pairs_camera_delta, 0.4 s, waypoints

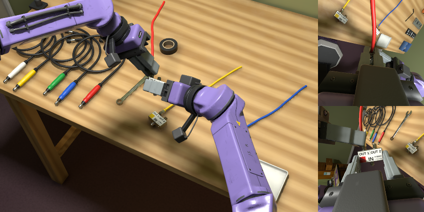R -1 -41 1060, -63 -21 75, 72 21 67, 54. L -20 -92 1071, 56 55 61, 80 -17 -58, 11. Camera 1865, -8 -61 -79

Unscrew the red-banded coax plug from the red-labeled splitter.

R: position x=-1 y=+2 z=+0 rotation rx=-0.3 ry=-0.5 rz=-0.6 grip=-10 | L: position x=+1 y=-1 z=+1 rotation rx=+0.3 ry=-24.2 rz=+7.0 grip=-4
